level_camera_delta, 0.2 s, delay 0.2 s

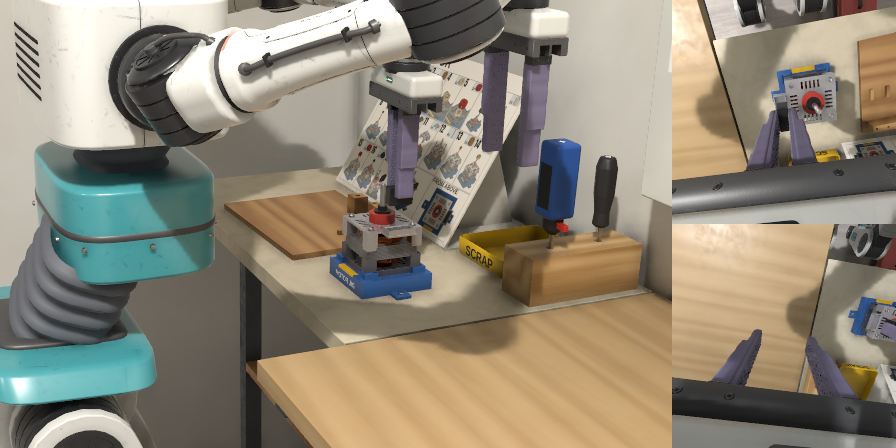R 212 307 1229, 0 100 0, -41 0 91, 64. L 98 417 1431, -1 100 1, -40 -1 92, 14. Base. Camera 575, 1 31 95, 100 -2 0

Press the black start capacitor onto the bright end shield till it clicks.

R500500500500500500500 L501520497499500499486 B500500500
